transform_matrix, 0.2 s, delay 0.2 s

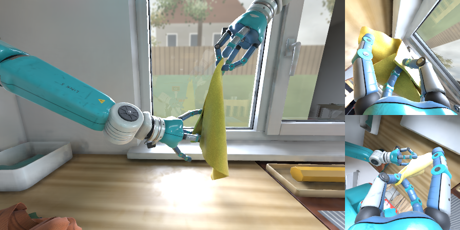R 507 -129 362, 0 55 -83, -34 -78 -52, 0, tips 0 -8 121, 78 0 121, 0 4 119, -75 0 122. L 527 -70 166, 48 -82 -31, 86 51 -1, 1, tips 0 9 120, 75 0 122, 0 -6 120, -75 0 122. Base. Head 0 12. Camera 171 0 305, 98 0 -21, 0 -100 0
right matrix: 0.940 -0.341 0.002 0.507 -0.285 -0.782 0.554 -0.129 -0.188 -0.522 -0.832 0.362; gripper: 0.000; thumb: 0.000 -0.008 0.121; index: 0.078 0.000 0.121; middle: 0.000 0.004 0.119; ring: -0.075 0.000 0.122
left matrix: -0.167 0.860 0.483 0.527 0.265 0.511 -0.818 -0.070 -0.950 -0.009 -0.313 0.166; gripper: 0.001; thumb: 0.000 0.009 0.120; index: 0.075 0.000 0.122; middle: 0.000 -0.006 0.120; ring: -0.075 0.000 0.122
base: 0.000 0.000 0.000
head: 0.000 0.208

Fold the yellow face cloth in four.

right matrix: 0.966 -0.257 0.003 0.506 -0.218 -0.815 0.537 -0.129 -0.135 -0.520 -0.843 0.362; thumb: 0.000 0.007 0.111; middle: 0.000 -0.016 0.104
left matrix: -0.171 0.872 0.459 0.526 0.303 0.490 -0.817 -0.059 -0.938 0.000 -0.348 0.172; gripper: 0.000; thumb: 0.000 -0.005 0.112; index: 0.075 0.000 0.121; middle: 0.000 0.014 0.105; ring: -0.076 0.000 0.121
